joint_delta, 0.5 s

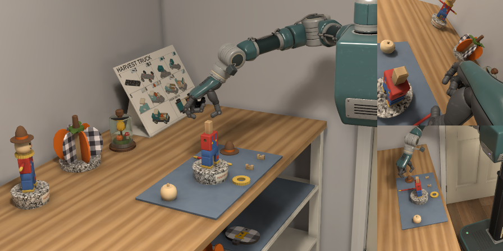R joints 86 56 -95 104 75 -46 25, 568 -138 180, -4 7 -100, 87 50 0, 29, tips 16 15 109, 16 76 108, 7 43 75, -9 41 66, -22 39 60. Torso joints 789. Base. Camera -116 1485 816, 39 -85 -35, -92 -40 -5

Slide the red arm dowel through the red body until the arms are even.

R430476527363735526101485t500506497i501490499m500500499r500500500l500500499
